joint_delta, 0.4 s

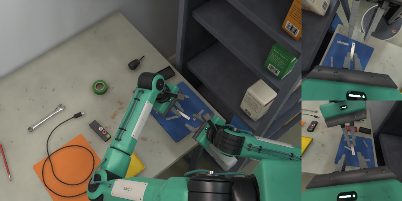R joints 31 -3 -78 96 -6 -64 -152, 453 264 102, 60 54 -59, 78 -57 26, 36. L joints 14 45 -17 102 76 -92 77, 500 314 88, -5 -49 -87, -82 52 -25, 9. Torso joints 734. Camera -99 355 1279, 47 5 -88, 6 -100 -2

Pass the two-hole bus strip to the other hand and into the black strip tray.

R472531486616477419498500 L529478509439478515584491
